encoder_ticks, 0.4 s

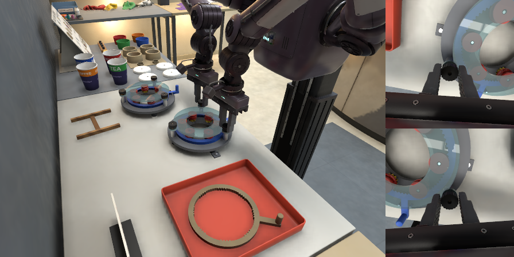R joints 107 31 -110 126 -73 6 168, 352 -87 84, 0 0 -100, 27 -96 0, 29. L joints 130 18 -132 128 -46 14 -160, 351 84 84, 0 0 -100, 15 -99 0, 27. Torso joints 717. Base. Camera 714 591 519, -35 -73 -59, -90 43 1
3268,2397,801,3479,1219,2113,3957,29,3525,2252,541,3505,1521,2208,228,27,717,0,0,2048

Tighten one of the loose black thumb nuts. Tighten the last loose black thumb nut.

3268,2397,800,3478,1220,2114,3932,42,3521,2254,544,3504,1516,2209,250,42,717,0,0,2048
